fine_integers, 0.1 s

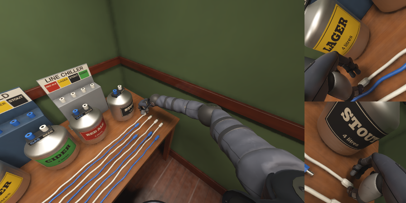R 711 -123 43, 13 -10 -99, 81 59 5, 24, tips 15 27 124, 24 66 125, 6 66 125, -10 40 66, -21 39 60. L 265 516 45, -7 24 -97, -83 -56 -8, 23, tips 15 -28 124, 24 -66 126, 7 -66 125, -10 -40 66, -21 -39 60. Base. Camera 131 -22 682, 71 -20 -68, -27 -96 0
71067,-12293,4296,13611,26502,-361,2379,1477,2731,12404,2379,6586,12506,593,6633,12501,-979,4002,6604,-2134,3888,5998,26480,51635,4454,-26067,13741,2678,2280,1506,-2799,12445,2389,-6559,12561,657,-6599,12548,-951,-4002,6566,-2125,-3919,5960,0,0,0

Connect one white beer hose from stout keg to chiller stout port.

71231,-12116,2782,13531,26528,-347,2423,1488,2677,12415,2383,6626,12518,591,6642,12501,-984,3993,6604,-2111,3891,6002,26767,51881,2937,-26002,13852,2666,2311,1488,-2738,12437,2388,-6564,12560,659,-6604,12545,-954,-3994,6564,-2105,-3937,5937,2,0,-3
